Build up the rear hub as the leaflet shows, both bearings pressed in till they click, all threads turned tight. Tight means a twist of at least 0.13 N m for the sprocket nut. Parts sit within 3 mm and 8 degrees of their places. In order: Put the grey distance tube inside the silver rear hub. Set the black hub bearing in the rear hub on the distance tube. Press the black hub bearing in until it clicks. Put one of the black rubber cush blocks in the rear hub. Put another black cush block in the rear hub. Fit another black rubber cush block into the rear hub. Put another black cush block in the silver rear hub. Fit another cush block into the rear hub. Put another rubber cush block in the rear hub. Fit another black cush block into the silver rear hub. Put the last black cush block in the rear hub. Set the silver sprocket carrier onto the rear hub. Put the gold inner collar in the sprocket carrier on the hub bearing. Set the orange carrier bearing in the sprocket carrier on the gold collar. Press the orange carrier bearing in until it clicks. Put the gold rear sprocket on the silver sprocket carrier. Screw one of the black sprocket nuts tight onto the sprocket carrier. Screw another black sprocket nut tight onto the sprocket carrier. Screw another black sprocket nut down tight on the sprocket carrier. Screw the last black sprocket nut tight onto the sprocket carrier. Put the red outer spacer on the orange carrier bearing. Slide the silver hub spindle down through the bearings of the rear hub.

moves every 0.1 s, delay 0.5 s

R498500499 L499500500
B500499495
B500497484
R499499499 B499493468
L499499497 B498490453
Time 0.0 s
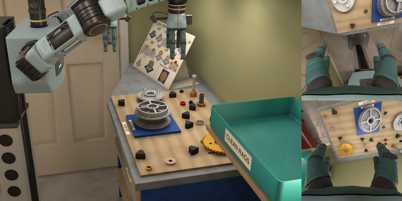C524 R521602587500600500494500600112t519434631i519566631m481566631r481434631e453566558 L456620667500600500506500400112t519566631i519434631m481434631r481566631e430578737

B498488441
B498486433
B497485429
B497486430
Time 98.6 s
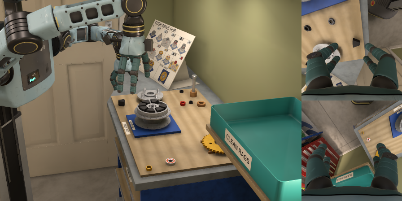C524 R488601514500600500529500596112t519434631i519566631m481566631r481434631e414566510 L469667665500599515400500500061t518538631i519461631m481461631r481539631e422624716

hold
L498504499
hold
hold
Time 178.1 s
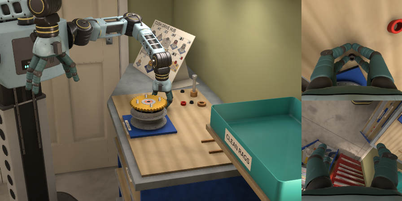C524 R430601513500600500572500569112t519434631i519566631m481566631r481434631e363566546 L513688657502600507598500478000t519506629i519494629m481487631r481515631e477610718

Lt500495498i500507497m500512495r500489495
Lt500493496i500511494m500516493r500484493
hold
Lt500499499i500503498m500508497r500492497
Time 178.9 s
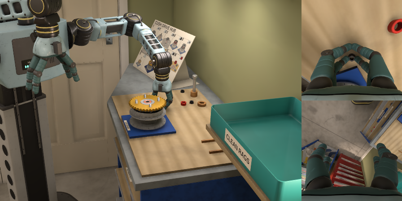C524 R430601513500600500572500569112t519434631i519566631m481566631r481434631e363566546 L513688657501600507598500478000t519506629i519495628m481486630r481514630e477610718

Lt500493497i500511495m500515494r500485494
L498496500t500493497i500511495m500516494r500484494
L498489500t500495498i500508497m500513495r500487495
L498476500t500502501i500497501m500503499r500497499
L498458499
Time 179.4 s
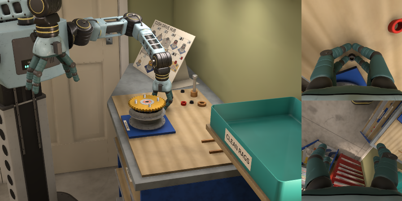C524 R430601513500600500572500569112t519434631i519566631m481566631r481434631e363566545 L513688657501600507598500478000t519508630i519492629m481486631r481515631e477610718

L496444496500496500500t500502501i500497501
L490436486500487500500t500501500i500499500m500505498r500495498
L482437475500476500500t500496498i500507497m500512495r500488495
L474445461500464500500t500492496i500511495m500516493r500484493
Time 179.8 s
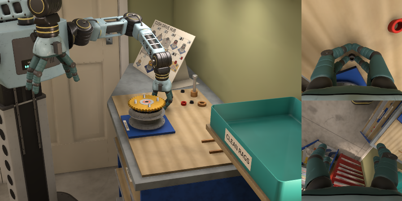C524 R430602513500600500572500569112t519434631i519566631m481566631r481434631e363566545 L513685657502600507598500478000t519507629i519494628m481486631r481515631e476609718

L467454451500455501500i500511495
L463462444500449501500t500499500i500502499m500508497r500492497e527510459
L462467441501447501500t500502501i500497501m500503499r500497499e528508451
L462469439501446501500t500502501e527505445
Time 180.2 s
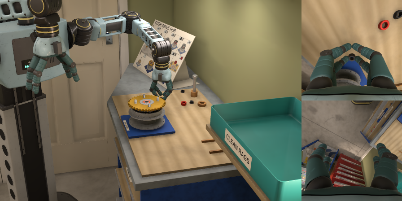C524 R430601513500600500572500569112t519434631i519566631m481566631r481434631e363566545 L511670655502600506599499485000t519509630i519492629m481486631r481515631e476607719

L463472439500447500500m500504499r500496499
L465479441500449500500t500498499i500503499m500508497r500492497
L470490449500456500500t500494497i500509496m500514494r500486495
L479506466500470500500t500492497i500511495m500516493r500484494
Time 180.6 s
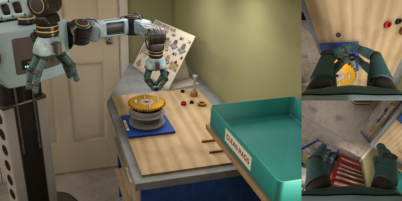C524 R430602513500600500572500569112t519434631i519566631m481566631r481434631e363566545 L502656640498600506595500531000t519507629i519494628m481486630r481515630e483610708

L488518482499483500500t500495498i500508497m500513495r500487495
L494522493t500502501i500497501m500504499r500497499
L497519499t500503501
L499513500m500504499
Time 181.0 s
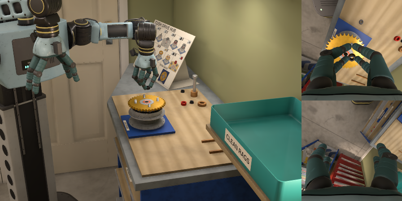C524 R430602512500600500572500569112t519434631i519566631m481566631r481434631e363566546 L491648622495600505564499577000t519508629i519493629m481486631r481515630e489611691

L499507500t500501500i500501500m500505498r500495498
Lt500495498i500507497m500512495r500488496
Lt500492497i500511495m500516493r500484494
Li500510495
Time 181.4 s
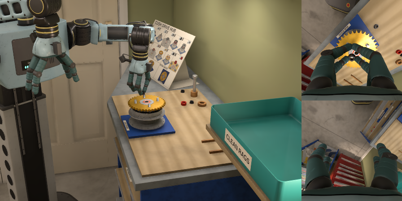C524 R430601512500600500572500569112t519434631i519566631m481566631r481434631e363566546 L487653615494600504547500588000t519507629i519493629m481486631r481515630e490613688

Lt500498500i500503499m500508497r500492497
Lt500503501i500497501m500504499r500497499
hold
Lm500504499
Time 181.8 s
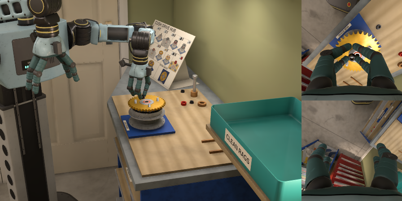C524 R430601512500600500572500569112t519434631i519566631m481566631r481434631e363566546 L488655615494600503547500588000t519507629i519494628m481486630r481515630e490614688

Lt500498499i500503499m500508497r500492497
Lt500493497i500509496m500514494r500486495
Lt500492497i500511495m500516493r500484494
Li500509496m500514494r500486494
L499498500t500502501i500498501m500504499r500496499
L498492500t500503501i500497501r500497499
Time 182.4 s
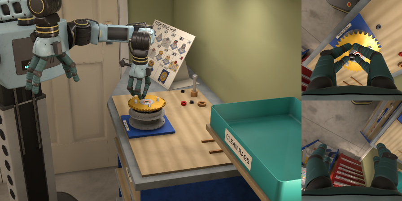C524 R430601512500600500572500569112t519434631i519566631m481566631r481434631e363566546 L488655615494600503547500588000t519509630i519492629m481486631r481515631e490614688

L494487500m500504499
L486483498i500499500m500505498r500495498
L481486497t500496498i500506497m500511496r500489496
L484496497t500492496i500511494m500516493r500484493
L490507498i500511495
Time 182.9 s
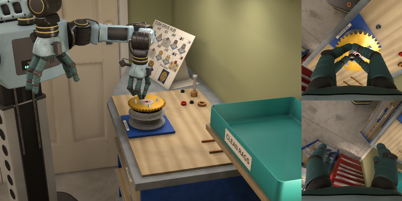C524 R430601512500600500572500569112t519434631i519566631m481566631r481434631e363566546 L488655615494600503547500588000t519508630i519493629m481486631r481515631e490614688

L495513499t500498499i500503499m500509496r500491496
L498513500t500502501i500497502m500504499r500497499
L499509501t500503501
L499505501t500502501m500504499
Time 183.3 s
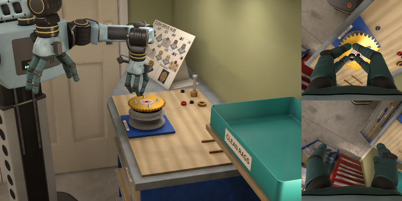C524 R430601512500600500572500569112t519434631i519566631m481566631r481434631e363566546 L484651614494600503547500588000t519507629i519494628m481486631r481515631e490613687

Lt500498500i500502499m500508497r500492498
Lt500494498i500509496m500514495r500486495
Lt500492497i500511495m500516493r500484494
Lt500494497i500509496m500515494r500486494
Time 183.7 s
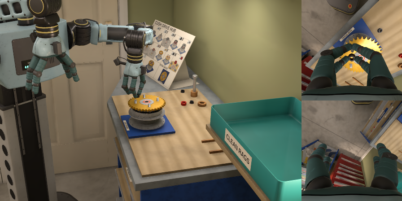C524 R430601512500600500572500569112t519434631i519566631m481566631r481434631e363566546 L483654614494600503547500588000t519508629i519493629m481486631r481515631e490614687

Lt500502501i500498501m500504499r500496499
Li500497501r500497499
hold
Lt500499499i500501499m500507497r500493497
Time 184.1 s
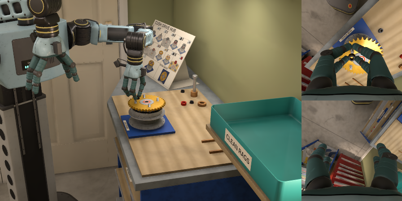C524 R430601512500600500572500569112t519434631i519566631m481566631r481434631e363566546 L483655614494600503547500588000t519506629i519495628m481486631r481514631e490614687

Lt500494497i500508496m500513494r500487495
Lt500493497i500511495m500516493r500484494
hold
Lt500501500i500499500m500505498r500495498
L498499501t500503501i500497501m500503499r500496499
L496500502i500497501
L495501503
